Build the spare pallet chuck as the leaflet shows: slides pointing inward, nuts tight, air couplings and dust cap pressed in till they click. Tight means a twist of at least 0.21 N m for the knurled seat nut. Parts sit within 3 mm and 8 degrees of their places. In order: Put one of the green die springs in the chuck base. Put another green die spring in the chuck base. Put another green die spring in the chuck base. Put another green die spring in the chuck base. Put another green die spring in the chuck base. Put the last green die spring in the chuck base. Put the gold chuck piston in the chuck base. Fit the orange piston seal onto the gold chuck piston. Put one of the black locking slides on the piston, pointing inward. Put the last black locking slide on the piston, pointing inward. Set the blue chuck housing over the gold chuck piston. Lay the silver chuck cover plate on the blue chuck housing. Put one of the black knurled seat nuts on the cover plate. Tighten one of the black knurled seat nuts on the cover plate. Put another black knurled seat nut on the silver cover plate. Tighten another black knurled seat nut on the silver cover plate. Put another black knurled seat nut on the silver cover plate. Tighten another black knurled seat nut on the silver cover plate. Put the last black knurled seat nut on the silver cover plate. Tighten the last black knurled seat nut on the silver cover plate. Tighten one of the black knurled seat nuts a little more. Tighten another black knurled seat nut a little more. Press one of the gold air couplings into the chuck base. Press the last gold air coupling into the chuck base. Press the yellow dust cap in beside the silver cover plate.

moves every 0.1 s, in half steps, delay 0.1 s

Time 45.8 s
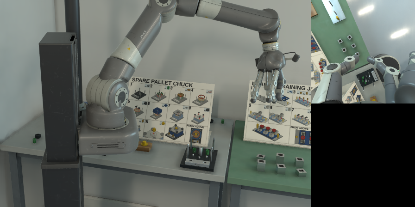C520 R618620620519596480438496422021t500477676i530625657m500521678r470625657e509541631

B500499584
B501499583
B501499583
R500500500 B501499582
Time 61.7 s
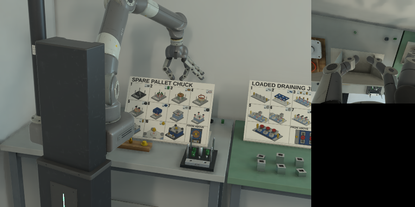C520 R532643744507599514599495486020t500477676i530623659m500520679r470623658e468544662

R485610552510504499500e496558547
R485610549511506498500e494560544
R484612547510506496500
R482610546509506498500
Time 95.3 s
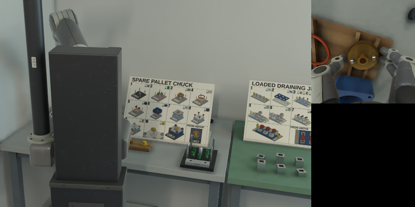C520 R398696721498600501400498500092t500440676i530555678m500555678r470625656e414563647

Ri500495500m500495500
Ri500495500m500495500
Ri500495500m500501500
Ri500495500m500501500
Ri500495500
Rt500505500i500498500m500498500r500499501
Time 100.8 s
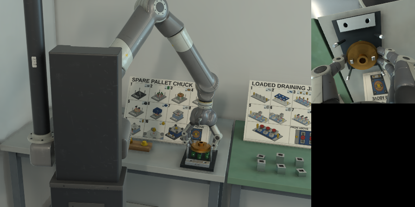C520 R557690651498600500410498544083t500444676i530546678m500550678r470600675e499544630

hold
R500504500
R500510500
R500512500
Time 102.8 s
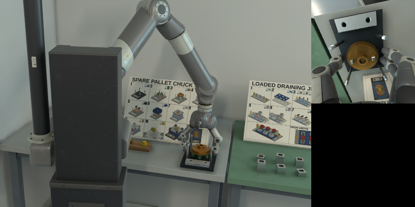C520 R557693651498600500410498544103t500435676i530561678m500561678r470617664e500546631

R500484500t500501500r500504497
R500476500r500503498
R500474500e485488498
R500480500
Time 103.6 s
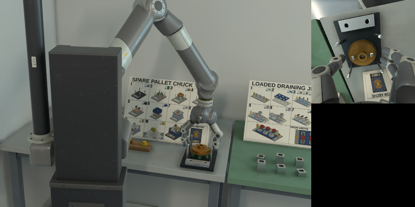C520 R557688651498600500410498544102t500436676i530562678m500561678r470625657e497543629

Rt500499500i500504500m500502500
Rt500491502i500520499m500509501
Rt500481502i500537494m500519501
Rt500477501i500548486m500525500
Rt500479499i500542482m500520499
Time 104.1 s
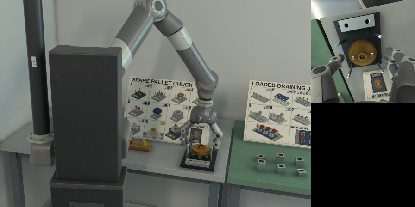C520 R557688651498600500410498544118t500428677i530579678m500570679r470625657e497543629

Ri500529483
Rt500493498
Rm500501500
hold
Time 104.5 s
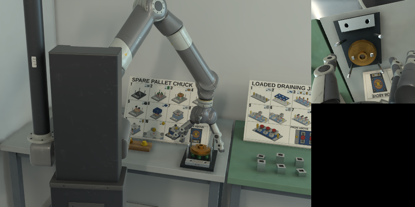C520 R557688651498600500410498544152t500408677i530623659m500590678r470625657e497543629

R496494501t500507500m500492500
R490486504500496500500t500512500m500488500
R473472509500492500500m500489500
R454460515500486500500t500509499m500490499
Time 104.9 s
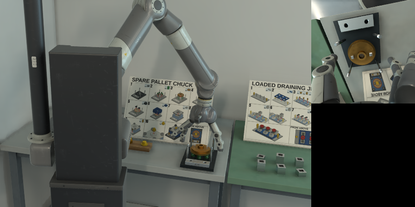C520 R556686651498600500410498543146t500414677i530624657m500583679r470625657e496542629

R431454522500482500500t500507499m500490499
R408456527500478500500t500507500m500489500
R394466532500476500500t500507500m500489500
R388476534499474501500t500507500m500495500e436472486
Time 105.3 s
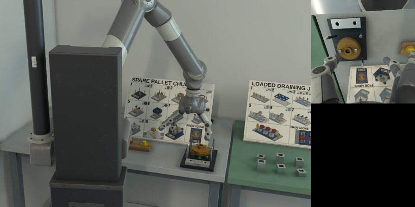C520 R541677656499600500405499531123t500424676i530624657m500570678r470625657e485533624

R387486536499474501500t500507500m500496500e440480490
R387494536499476501500m500499500e445484490
R387496536499476501500t500503501i500499501m500487501r500497502e451488493
R388498537501476501500t500500499i500500499m500499500r500499500e453490496
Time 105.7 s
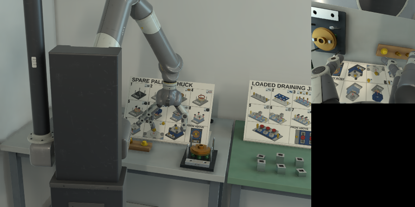C520 R519673663499600500401499514110t500431676i530624657m500564678r470625657e472528621

R386500539501474501500t500503500r500501499e458492498
R388502537499474501500t500503499e460498501
R388502537500474500500i500505496e459500502
R386500539501474501500i500505496m500501500e457500504
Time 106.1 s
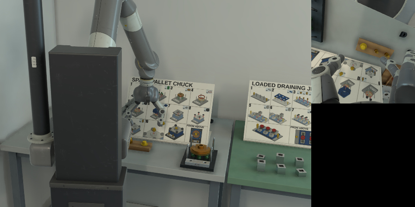C520 R492673673499600499400499492105t500433676i530620661m500562678r470625656e461526621

R386500539501474501500
R388502540499474501500
R390506543499472501500
R390508546501470501500
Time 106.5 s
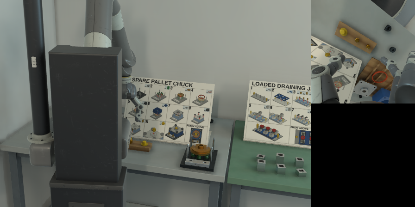C520 R467674682499600499404499473104t500435676i530624657m500563678r470625656e452527623

R397512553501468501500
R405518562500466500500
R420530576500464500500
R435538589501462501500e473558565
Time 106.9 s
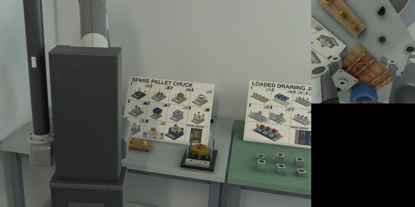C520 R447676692500600499412499453104t500435676i530625657m500563678r470625656e444533630

R455544587501464501500e481562566
R471546575501470501500e493560558
R486542553501480501500e499548544
R496532528501490501500e502530526
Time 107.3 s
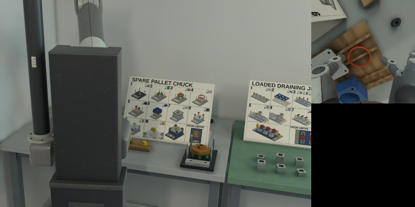C520 R433686712500600498430498429104t500435676i530625657m500563678r470625656e440546644

R501520510
hold
R501502499
hold
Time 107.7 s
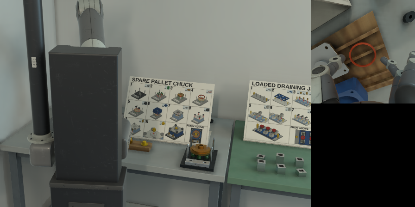C520 R433691716500600498433498426104t500435676i530625657m500563678r470625656e440551648

hold
R500512500501498501500
R499524501503498503500
R499526501
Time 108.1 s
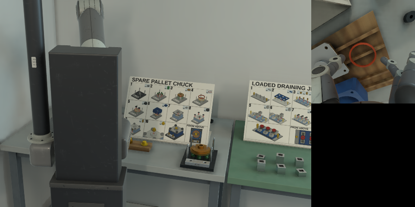C520 R433692716499600498433498426104t500435676i530625657m500563678r470625656e440551649

R500522500
R500512500
hold
hold
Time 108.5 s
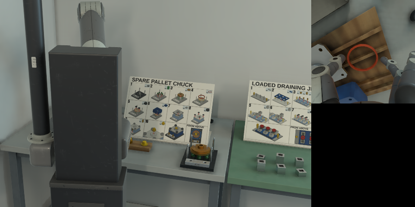C520 R432696716498600499433498425104t500435676i530625657m500563678r470625656e440554651

hold
Rt500504500m500496500
Rt500505500m500495500
hold
Rt500503500m500495500
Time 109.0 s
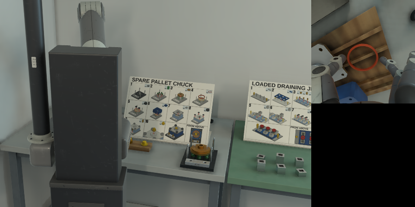C520 R432696716498600499433498425098t500438676i530625657m500559678r470625656e440554651

Rt500502500m500495500
Rt500502500m500495500
Rt500503500m500495500
Rt500504500m500495500
Rm500495500
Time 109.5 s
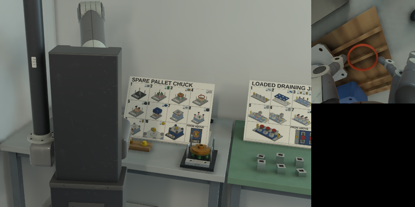C520 R432696716498600499433498425090t500440676i530625657m500554678r470625656e440554651

Rt500500501m500498500r500499501
Rt500503500i500498502m500494499r500496504
Rt500504500i500493506m500492499r500493506
Rt500506500i500492506r500493506
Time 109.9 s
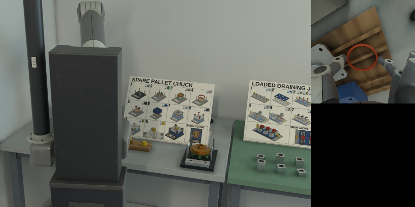C520 R432696716498600499433498425087t500441676i530624657m500551678r470624658e440554651

R500488500t500506500i500492507m500492500r500492506
R503474497i500492506r500492506
R514462482500506500500t500506500i500492506r500492506
R526456463500514500500i500493505r500492505
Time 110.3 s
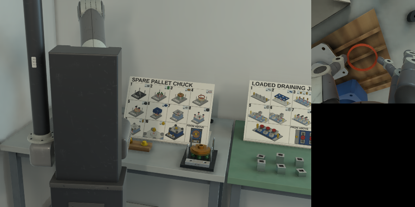C520 R433693715498600499433498426086t500442676i530614666m500551678r470614666e441552649

R547454441500524500500i500494504r500492505
R564456425500532500500
R580460422499534501500i500497502r500494504e524444443
R588466425497534500500e528452447
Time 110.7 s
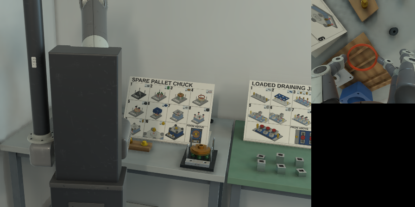C520 R444683701498600501420499440086t500442676i530608670m500551678r470606671e445540639

R596472434497532500500e536462456
R606478441497532500500
R610482446499530499500
R611486450499528499500r500501499
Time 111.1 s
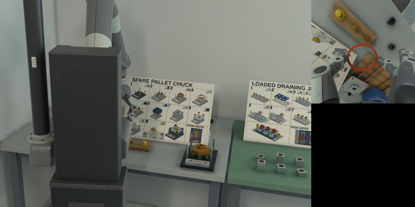C520 R463677688498600501409498459086t500442676i530606671m500551678r470602673e452531628

R614488453497528500500
R615490454497528500500
R614490456499528499500r500498500
R614490456499528499500e534498490
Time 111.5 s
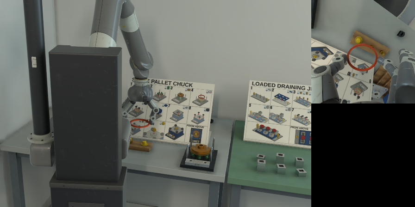C520 R491674676498600500402498483086t500442676i530606671m500551678r470603673e463527623

R614490456499528499500e534500493
R614490456500528500500e538502495
R615490454500530500500
R615492454499528499500
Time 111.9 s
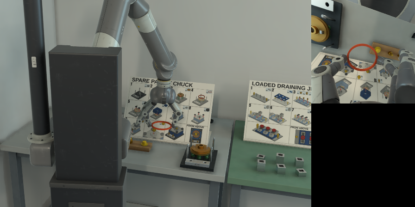C520 R516672666498600501400498505086t500442676i530606671m500551678r470600673e471527621

R612500457499528499500
R612512457499530499500
R604526459499528499500
R592540462501524499500
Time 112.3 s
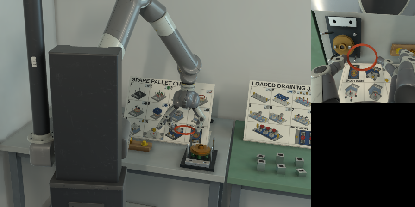C520 R541673656498600500404498527086t500442676i530606671m500551678r470600673e483531621

R569548469501522499500
R549550477500518497500e540538523
R530542486500510497500e527530521
R517528492500506497500
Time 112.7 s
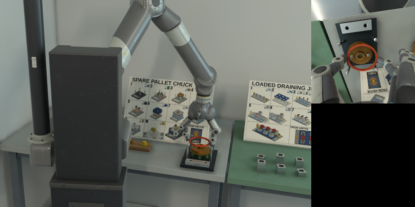C520 R554683650498600501408498540086t500442676i530606671m500551678r470600673e495539626

R507512496
R501504499
R499500501500500500500
hold
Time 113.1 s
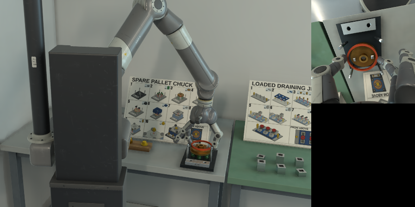C520 R556686648499600501410499543086t500442676i530606671m500551678r470600673e497541627

hold
R496502501506500497500
R493504501512500495500
R494506497512500495500
R497506497512500495500
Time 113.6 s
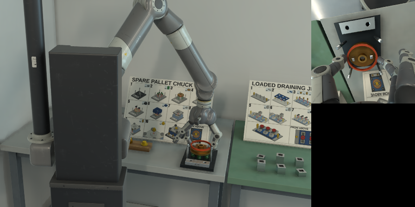C520 R555687649501600505410499543086t500442676i530606671m500551678r470600673e498540625

R499508499e520492471
R499508499
R501506501
R503504506497500503500
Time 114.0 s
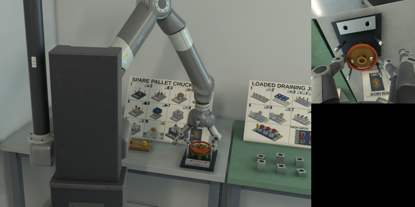C520 R555689648503600509410499543086t500442676i530606671m500551678r470600673e501539620

R501504504493500504500
R500506503490500504500
R501506501490500504500
R500508500490500504500
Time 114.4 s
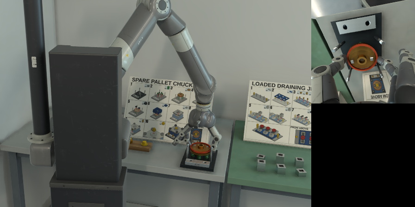C520 R556690649501600505410498543086t500442676i530606671m500551678r470600673e501541624

hold
hold
R500500500
hold
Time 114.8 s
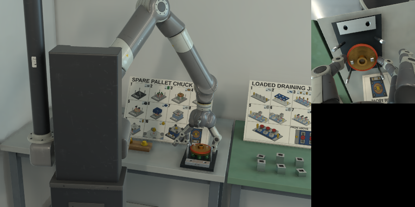C520 R556691649499600501410499543086t500442676i530606671m500551678r470600673e500543627

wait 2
Rt500503500m500496500
Rt500500499m500499500
Rt500498500m500502500
Rt500497500m500503500
Rt500496500m500504500
Rt500494500i500505497m500509500r500507496
Rt500496500i500511492r500513492
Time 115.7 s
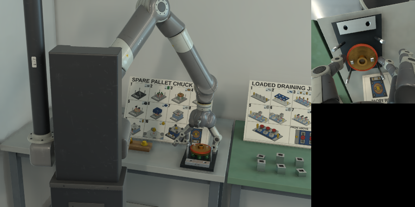C520 R556691649499600501410499543093t500439676i530606671m500555678r470600673e500543627

Rt500498500i500511492r500515491
Ri500506495r500512492
Ri500506495r500509494
R500496500r500508494
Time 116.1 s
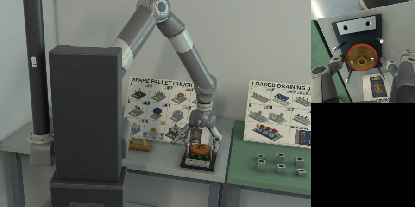C520 R556691649499600501410499543102t500436676i530614666m500561678r470616664e500543627

R500488500i500504497r500507495
R500476500i500505496r500505496
R500462500i500505496
R500460500i500505496r500501499
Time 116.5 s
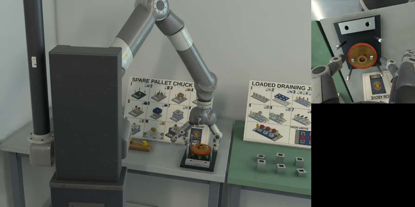C520 R556687649499600501410499543102t500436676i530617664m500561678r470624658e499542626

R499470499i500505496
R499484501i500505496
R500494500i500504496
hold
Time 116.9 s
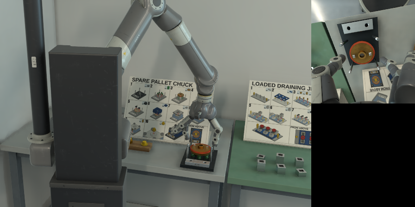C520 R555681649499600501410499543102t500436676i530622660m500561678r470624657e496538624

hold
hold
R487494501500494500500t500509500i500501499m500492500
R473488500500484500500t500512500m500488500
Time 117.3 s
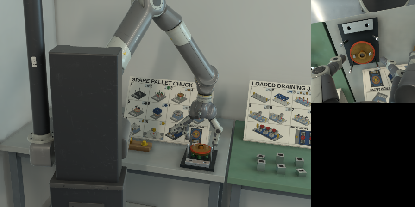C520 R555681649499600501409499542102t500436676i530624657m500561678r470624657e496538624

R449480500500472500500m500488500
R423480502499460501500t500508500m500488500
R399486502499448501500m500488500
R381494500500440500500t500504500m500488500
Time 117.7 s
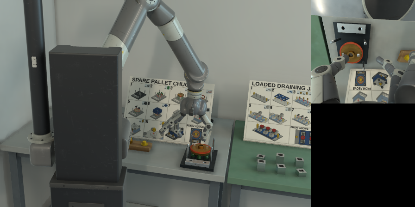C520 R542678650499600500402499518076t500447676i530625657m500547678r470624657e490532620

R374504498499438501500t500511500m500488500
R374510498497438500500t500512500m500488500e469478474
R375514500499438501500t500512500m500488500e476482476
R376514497500440503500t500512500m500495500e481488482
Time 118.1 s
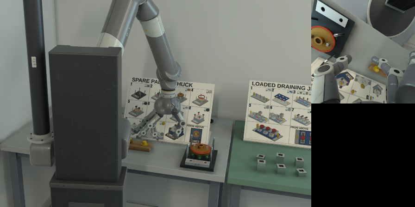C520 R514679650500600499404499471053t500457676i530625657m500533678r470624657e481526613

R374516496499440501500t500512500m500495500e478492493
R376516497499440501500t500503500i500499501m500495499e479496500
R374518498498438504500t500510497i500495504m500480494r500495504
R377520499498438504500t500502500i500500501m500498500r500500499
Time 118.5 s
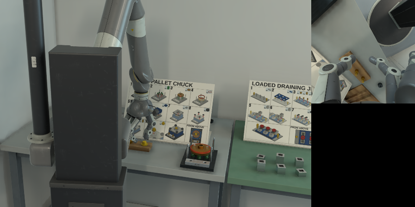C520 R487682650500600498428498430036t500467676i530624657m500526678r470624657e475523611

R377524501498438504500t500511497i500497503m500488496r500497503
R379526504498440504500t500501501i500503498m500510503r500503497
R395528504498448504500
R416530503500458503500r500501499
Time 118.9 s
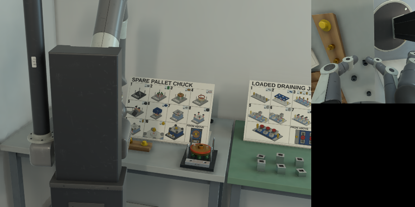C520 R460688650500600496467496406023t500473675i530624658m500519676r470623658e467525618

R449530503500474503500
R477526502500488503500r500503497
R497516500r500504496
hold
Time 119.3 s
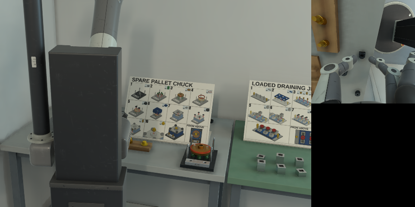C520 R451694651499600495484495401032t500471676i530625657m500526678r470621660e461530627

Rr500503497
hold
R500502500
R499512501500506500500r500503497
R497522503500508500500
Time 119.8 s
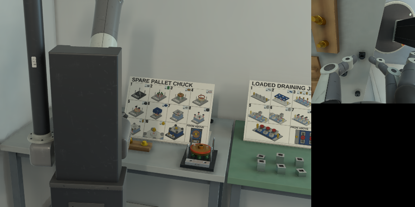C520 R451694651499600496484496401032t500471676i530625657m500526678r470620661e461530628

R497526503500506500500r500503497
R500524500r500503497
R500514500r500503497
Rr500503497
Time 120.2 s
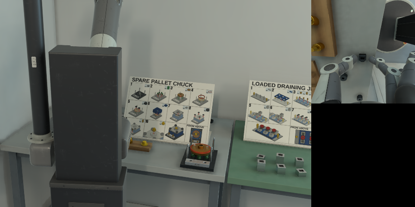C520 R450699651499600495480495402032t500471676i530625657m500526678r470618663e460534633

hold
Rt500499501
Rt500502501m500496500r500509492
Rt500503501m500495500r500509492
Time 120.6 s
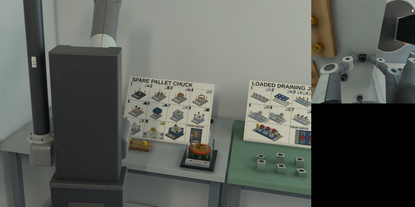C520 R451699651499600496480496402031t500472675i530625657m500526678r470616665e459534633

Rt500504501m500495500
Rt500505500m500495500
Rt500505500m500495500
Rt500506500m500495500
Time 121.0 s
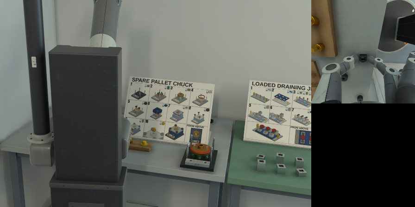C520 R451699652499600497480496402022t500475676i530625657m500521678r470620661e459534633

Rt500505500m500495500
Rt500502499m500497498r500504496
R500502497t500503498i500496503m500493497r500501499
R500492497i500493506m500494497r500498502
R504478499499502499500t500505499i500492506m500493498r500497502
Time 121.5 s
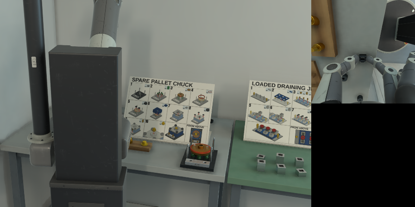C520 R451699652499600497480496402019t500477676i530625657m500519678r470620661e459534633

R520466501499518499500t500505499i500492506r500497502
R540460502501536499500i500492506
R566464502501560499500i500492505r500495504
R588470501500578497500i500492505r500494504
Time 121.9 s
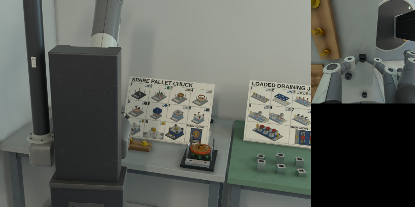C520 R455693652499600497466497406018t500477676i530614665m500518678r470615665e463529626

R598474503500586497500
R599474505503588497500i500496502r500499500
R599474502503588497500r500498501
R599474502500588497500r500496502
